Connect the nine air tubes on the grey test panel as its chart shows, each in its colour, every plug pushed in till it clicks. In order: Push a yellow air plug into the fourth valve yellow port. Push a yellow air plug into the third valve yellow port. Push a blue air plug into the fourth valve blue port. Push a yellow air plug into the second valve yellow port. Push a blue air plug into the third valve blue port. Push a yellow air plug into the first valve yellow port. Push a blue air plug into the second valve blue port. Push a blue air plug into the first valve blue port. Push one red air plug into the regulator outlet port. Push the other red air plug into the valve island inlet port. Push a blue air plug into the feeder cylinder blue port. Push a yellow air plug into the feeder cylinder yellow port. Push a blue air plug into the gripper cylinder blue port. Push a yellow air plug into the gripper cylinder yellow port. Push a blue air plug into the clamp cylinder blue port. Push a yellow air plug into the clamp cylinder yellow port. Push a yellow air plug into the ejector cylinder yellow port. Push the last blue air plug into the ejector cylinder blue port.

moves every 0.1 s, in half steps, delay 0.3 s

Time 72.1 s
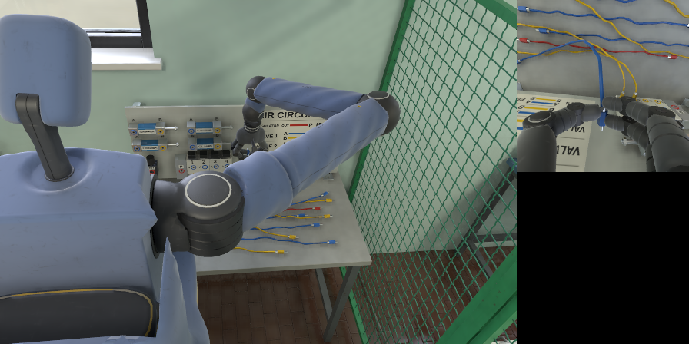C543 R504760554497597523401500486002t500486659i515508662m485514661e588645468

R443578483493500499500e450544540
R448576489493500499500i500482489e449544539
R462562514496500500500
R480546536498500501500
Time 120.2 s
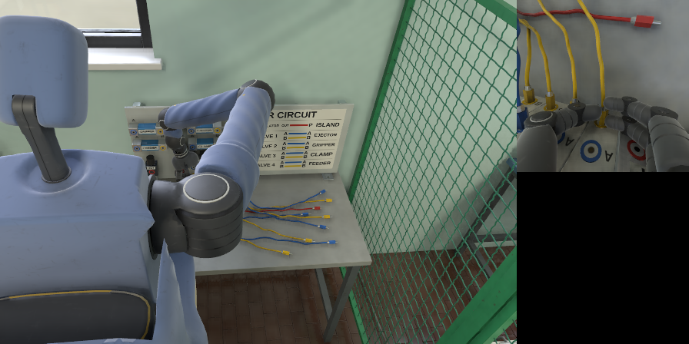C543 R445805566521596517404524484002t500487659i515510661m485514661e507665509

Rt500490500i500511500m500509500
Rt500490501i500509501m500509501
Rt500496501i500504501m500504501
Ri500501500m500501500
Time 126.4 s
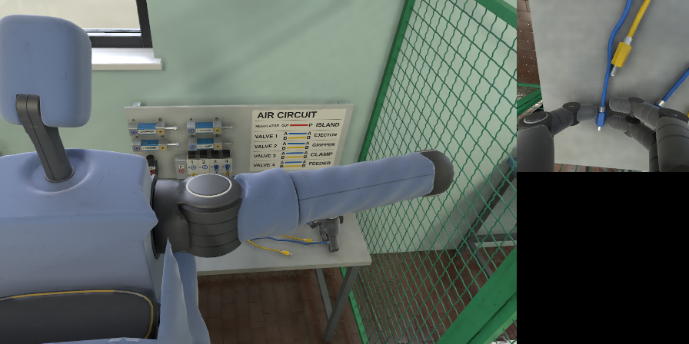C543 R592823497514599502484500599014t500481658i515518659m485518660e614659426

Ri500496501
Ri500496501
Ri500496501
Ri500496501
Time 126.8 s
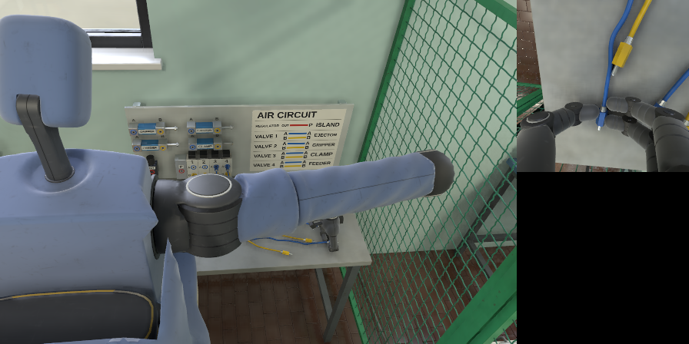C543 R592823497514599502484500599008t500483659i515514659m485514661e614659426

Ri500496501
Ri500496501
Ri500496501
Ri500495501
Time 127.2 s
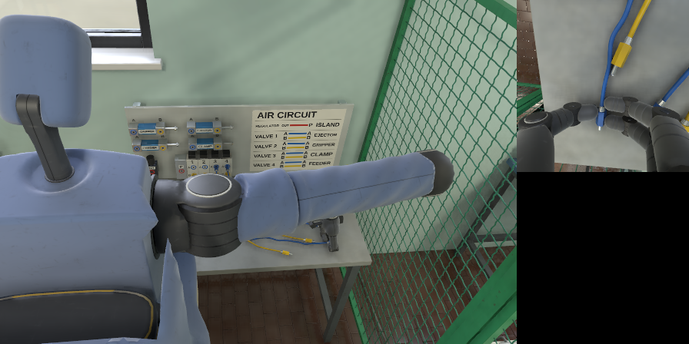C543 R592823497514599502484500599008t500481659i515510659m485514660e614659426

Ri500495500
R500498494t500505498i500498499m500497499
R500484494
R498464496
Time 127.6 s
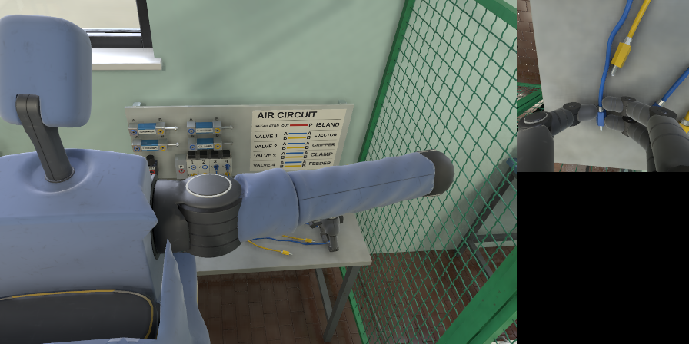C543 R592822497514599502484500599008t500480659i515508660m485514660e614659426

R497440499500498500500t500505498i500497498m500496498
R496424500501496497500t500505498i500496498
R492420497500494496500t500506498m500495498
R487418501498490496500t500506497i500495497
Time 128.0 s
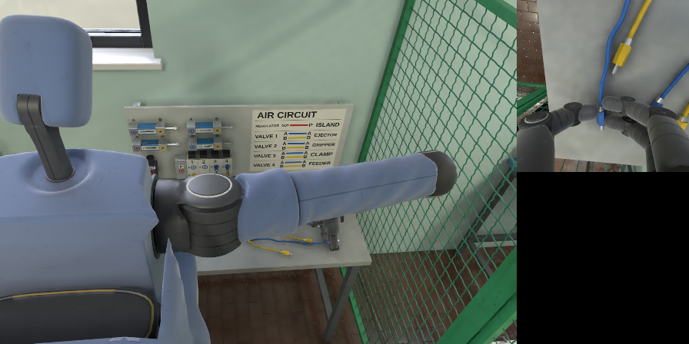C543 R592819497514599502484500599006t500482659i515508661m485514661e615658424

R483412501500482496500t500506497i500494497m500494497
R479402502501474493500t500507497
R476400499501470491500m500494497
R472402501502468490500t500508496i500493496m500493496
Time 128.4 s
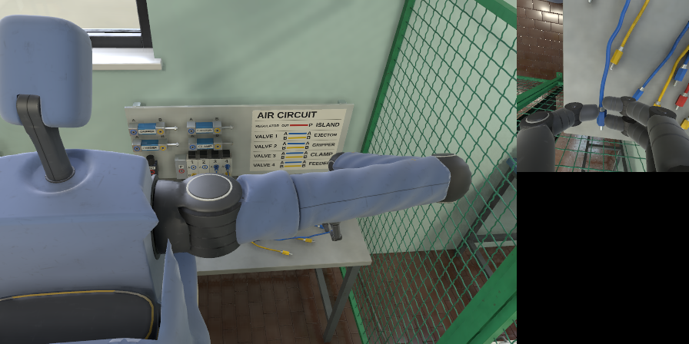C543 R591802497516599504479500598005t500483659i515508661m485513661e618653416

R470402502502466490500
R472402501502466490500t500508495i500492495m500492496
R470404502504466490500
R472404501505466491500
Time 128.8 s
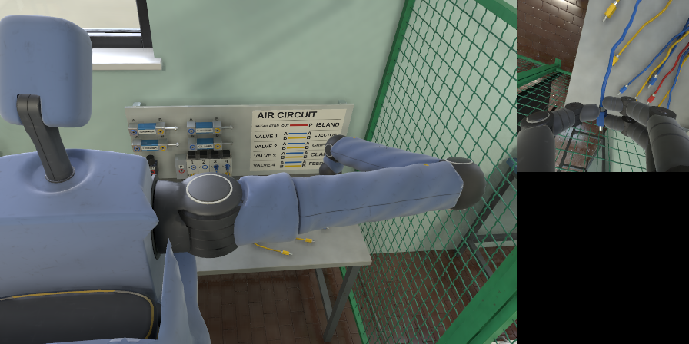C543 R586781497520597510458499591004t500484659i515508661m485513661e621649407

R472402501505464491500t500509495i500490495m500491496
R471404499505466491500
R470404502508466492500t500510494i500490494m500491495
R472402501508464492500
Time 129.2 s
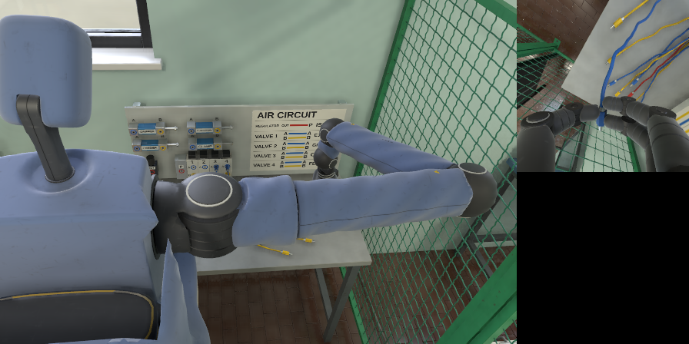C543 R580760498523595520435499576004t500484658i515508661m485513661e623647399

R472402501508466494500t500512493i500489493m500490494
R472404501508466494500
R472402501508466494500
R472404501509466496500t500513493i500488493m500489494
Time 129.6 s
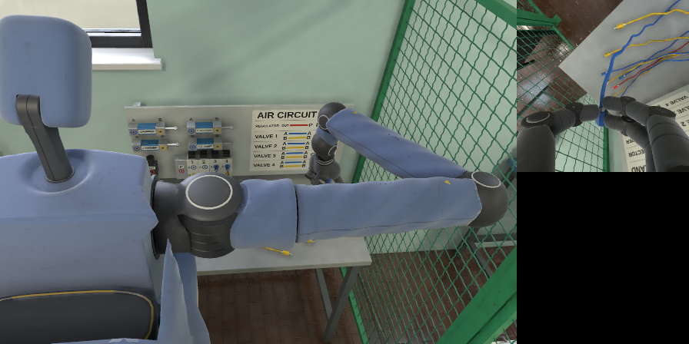C543 R574738498521592531417500556003t500484658i515508661m485512661e624646391

R472404501510466498500
R472402501510464498500t500514492i500487492m500488493
R472402501508464499500
R475404502509466501500
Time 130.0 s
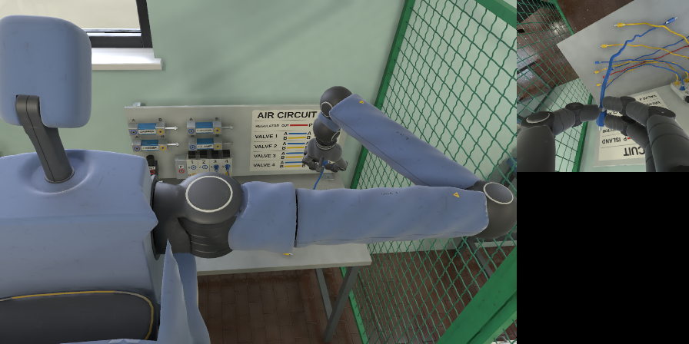C543 R569718499515589543406501533003t500484658i515508661m485512661e625645383

R477412501511468500500t500515491i500486491m500486492
R477422501509472501500
R481438501507478501500
R487458499504486500500t500516490i500485491m500485492
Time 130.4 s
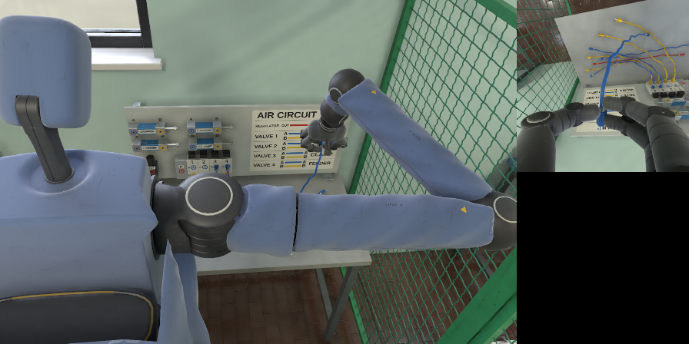C543 R563696500504586552400501507003t500484658i515508661m485513661e625645376

R493478499503492501500
R497492497t500514492i500487492m500488493
Rm500487493e500462470
Re499460472
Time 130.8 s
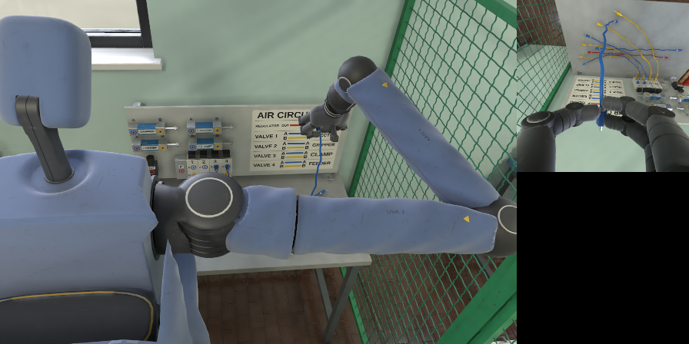C543 R559683500495583556401501490003t500484658i515507661m485512661e625645373

Re500460474
Re500460474
R495496498
Re499460477
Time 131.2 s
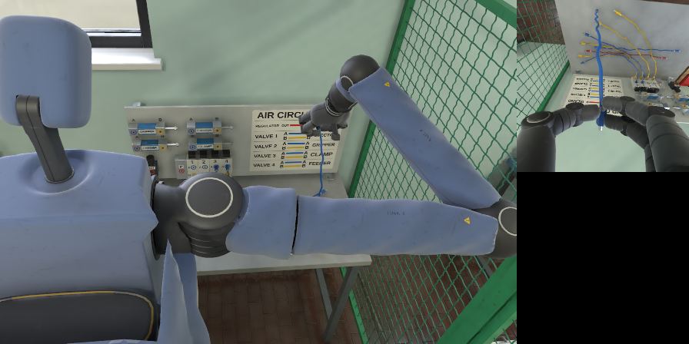C543 R559682500494582556401500488003t500484659i515507661m485512661e625645372

Re498460475
Re500460474
Re500460474
Re500460474
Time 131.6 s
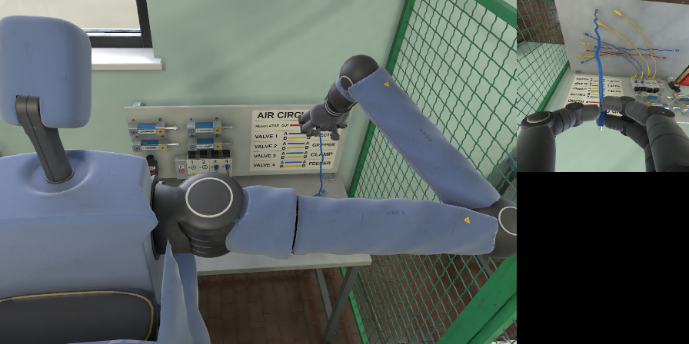C543 R559682500494582556401500488003t500484659i515507661m485512661e625645373

hold
hold
hold
R482506503497500499500
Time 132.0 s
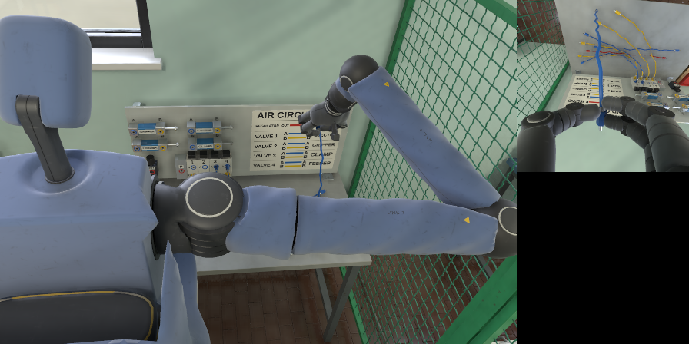C543 R559682500494582556401500488003t500484659i515507661m485512661e625645373

R466516512497502497500e501484528
R445528523496502495500
R428538530494500496500
R419546534492500497500
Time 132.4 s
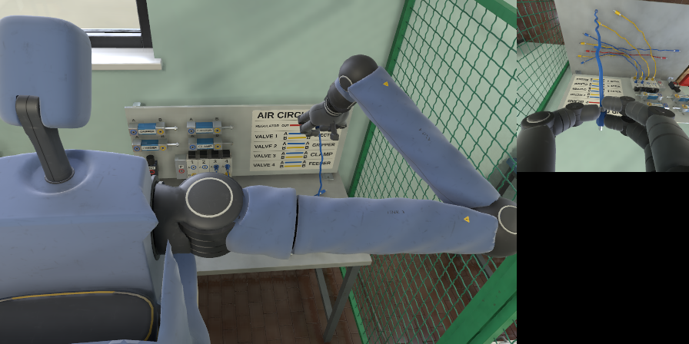C543 R558683500494583556401500488003t500484659i515507661m485512661e625645375

R421544533492502497500
R438532524494502496500
R462518512497500497500
R472512505499500498500
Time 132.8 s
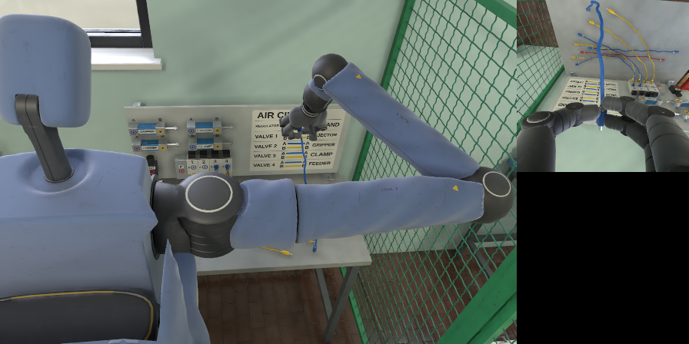C543 R544692507497585552401503489003t500484658i515507661m485512661e624641395

R472512505499500498500
R470512510497500499500
R467516514497500497500
R446530522494500496500e478464561
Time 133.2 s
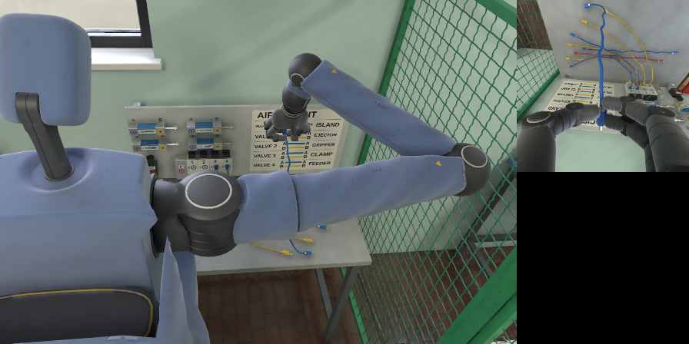C543 R534698512499587549401504490003t500484658i515507661m485512661e620641410

R426544531492502497500e462458592
R410556538491502495500t500515491i500486491m500487492e445450618
R411558537491500493500t500517490i500485490m500485491e440442612
R422558531493500494500t500518488i500483489m500484490e438438595
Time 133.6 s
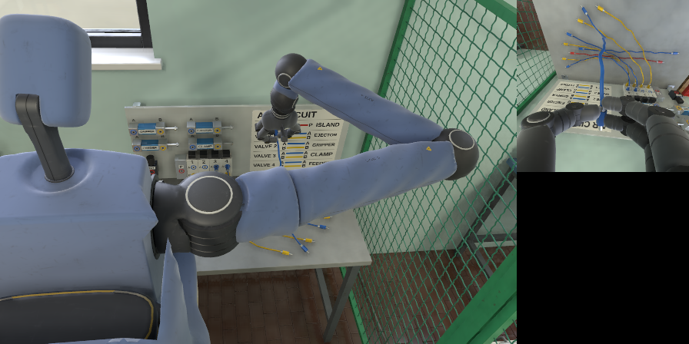C543 R526703515500588547401506490003t500484658i515507661m485512661e616638422

R429558527493500494500t500519488m500483490e431448594
R433562526491500495500e430478592
R431568527491500495500e426504594
R432572529491500495500e417494591
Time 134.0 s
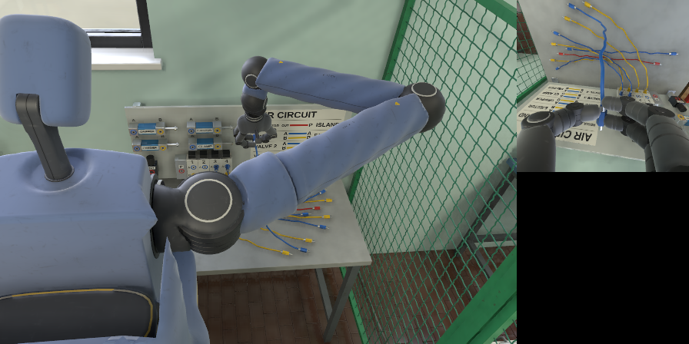C543 R507717524505591541401509490003t500485658i515507661m485512661e601623449

R434574528491500495500e415488583
R435574527491500495500e418512578
R438578524491500495500e422536572
R442582522493500494500e426546566
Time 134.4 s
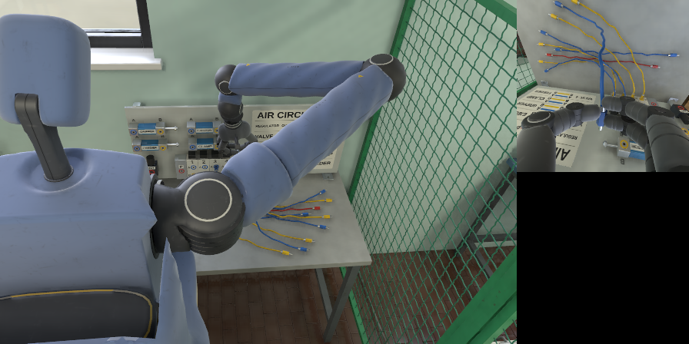C543 R493733530509593534401514490002t500485659i515507661m485512661e581619472

R446584521493500494500e425548559
R446584521494498496500e425550553
R446586521491498495500e423554549
R446582522491500495500e420558547
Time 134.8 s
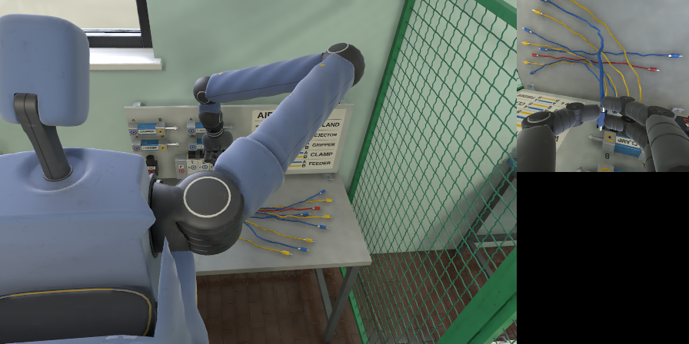C543 R479752536514595528402518489002t500485659i515507661m485512661e560623489

R446584522493500494500e416564544
R452584520493498494500
R459584517494498496500
R475570528497500497500e452568516
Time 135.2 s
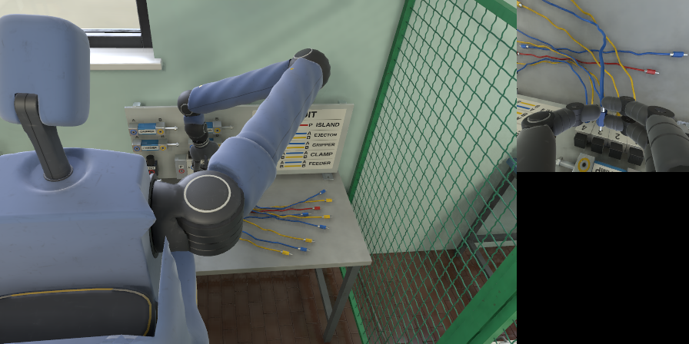C543 R467771542518596521403521488002t500485659i515507661m485512661e541634501

R487550542e469552509
R494528544
R496508536
R496498521
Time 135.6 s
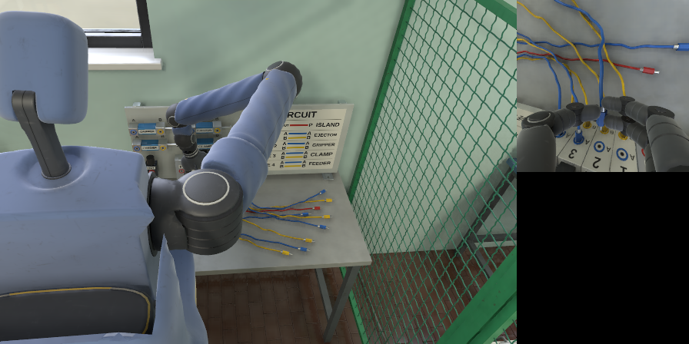C543 R459790547523596515404525486002t500485659i515507661m485512661e525648507

Rt500517490i500484490m500484491
Rt500514492i500487492m500487493
hold
hold
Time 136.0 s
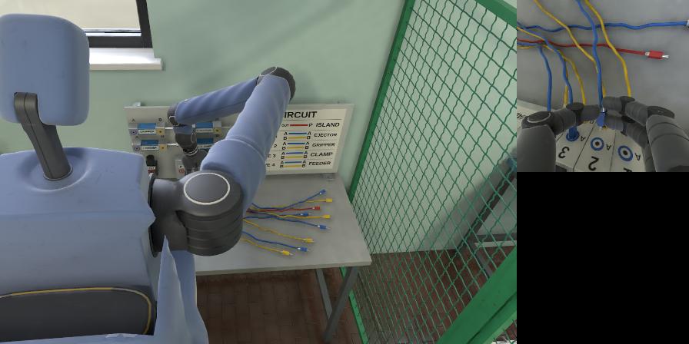C543 R458794556523596515404525486002t500485659i515507661m485512661e522652508

hold
R499498498
hold
R499496498
R499496498
hold
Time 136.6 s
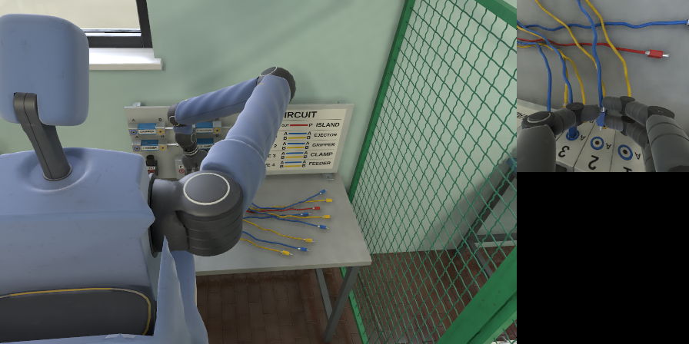C543 R458794556522596516404525486002t500485659i515508662m485512661e522652508

hold
R497494514497502499500
R497492529
R495494530498504501500
R497496525
R498496520
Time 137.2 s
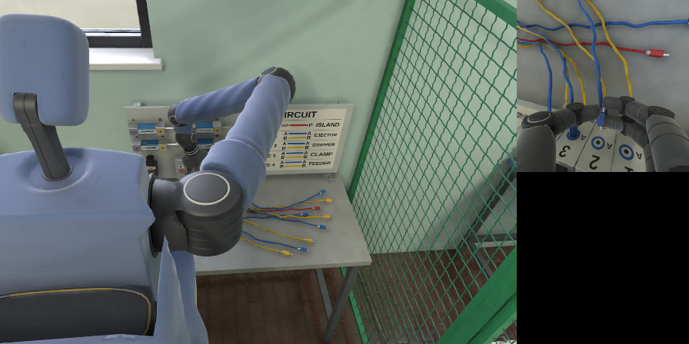C543 R458794557523596515404525486002t500485659i515508662m485512661e521652508

R496496517
hold
R499496503t500516491i500485490m500485492
Rt500518489i500483489m500484491
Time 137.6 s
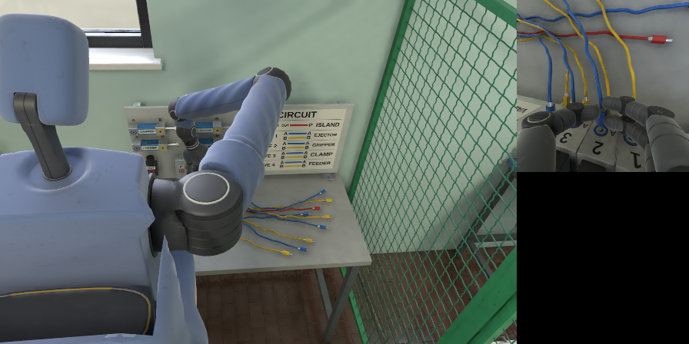C543 R458794564522596514404524488002t500485659i515508662m485513661e519653508

Rt500519487i500482487m500482489
R498496501
R497496508
R496496517i500482488
R496496521
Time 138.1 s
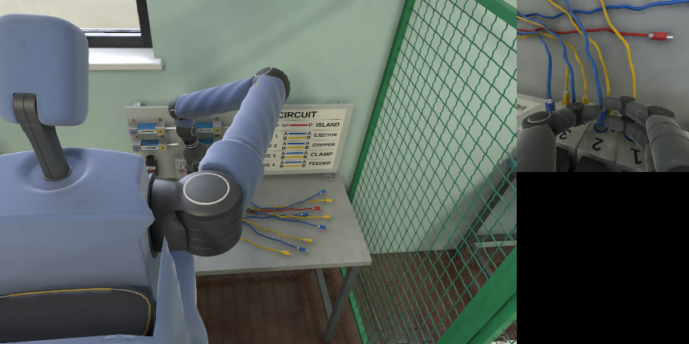C543 R458794565522596514404524488002t500485659i515507662m485513661e518653508

R497496523
R497496519
hold
hold
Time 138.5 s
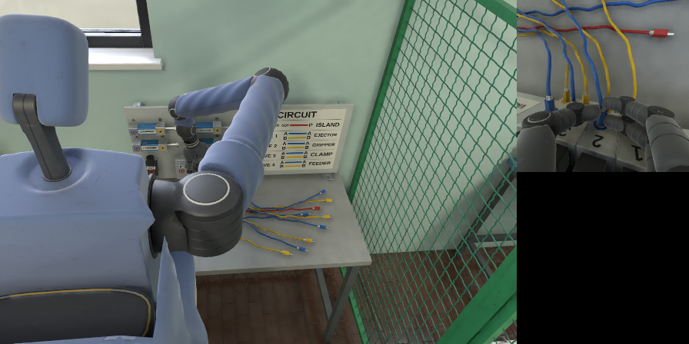C543 R457794567523596514404524488002t500485659i515507662m485513661e517654509

R499496507t500517489i500485489m500484491
R499496498t500507495i500496494m500494495e498494501
Rt500496500i500510498m500505498e496496502
R497496499t500491501i500513498m500509499
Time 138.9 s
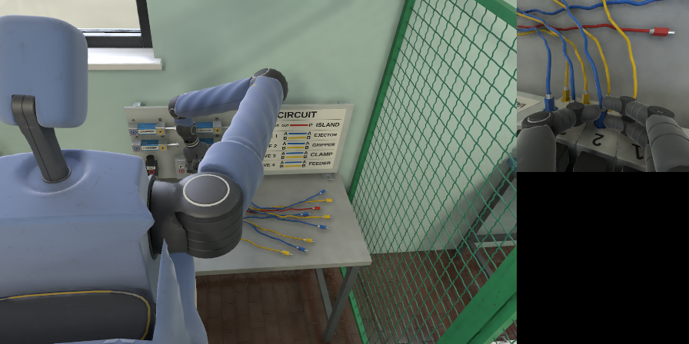C543 R457794567523596514404524487002t500485658i515507662m485513661e516654509

Rt500491502i500512498m500510500
Rt500494501i500507500m500509501
Rt500498500
R498496496t500500499
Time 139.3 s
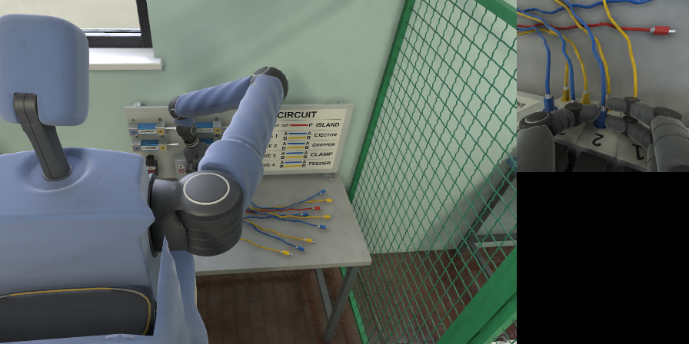C543 R457794567522596514404524488011t500482658i515515660m485516659e517653509

Rm500499500
Rt500501500m500498500
R497488493m500497500
R495476483
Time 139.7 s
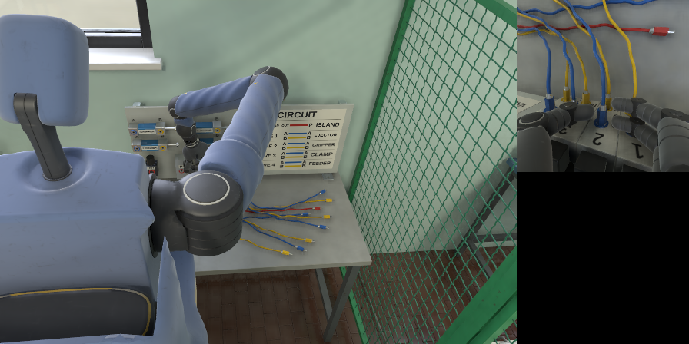C543 R457794567522596514404524488025t500476658i515522660m485525660e517653509

R491462473500498500500m500499500
R487454464500494500500
R485460459498488501500
R482480456499478503500
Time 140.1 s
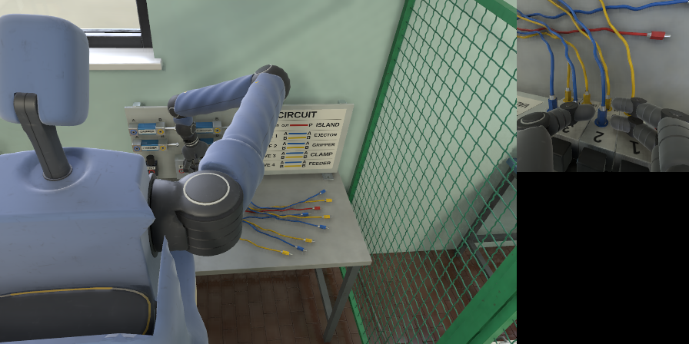C543 R457791565522596514404524488023t500477659i515522660m485522660e518651509

R480494456500470504500
R479498459498466505500e522490495
R479500459498466505500
R478502457498466505500
